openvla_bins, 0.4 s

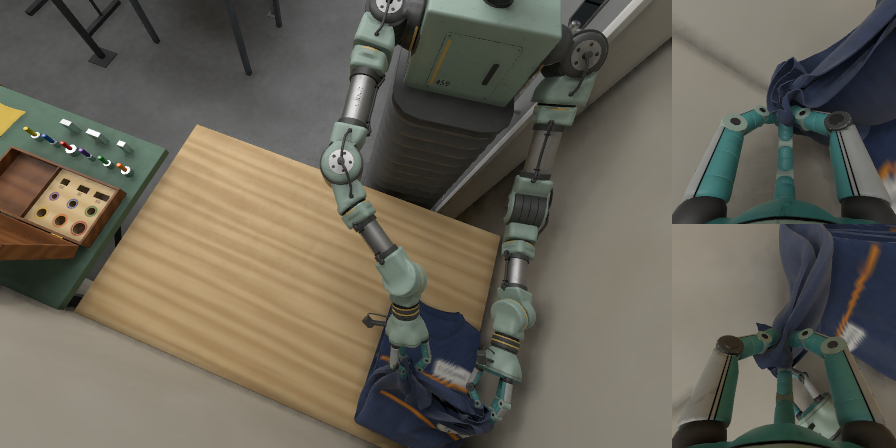R 170 343 722, 10 96 28, 78 -25 58, 6, tips 0 -14 146, 9 5 144, -7 6 144. L 345 436 697, -37 90 -21, -86 -25 45, 5, tips 0 12 145, 8 -7 144, -9 -3 143. Base. Camera 1822, 4 -33 -94

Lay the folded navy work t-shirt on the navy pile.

137 106 147 136 127 119 0 128 128 128 128 128 128 128 128 128 141 98 149 123 126 129 0 128 128 128 128 128 128 128 128 128 128 128 128
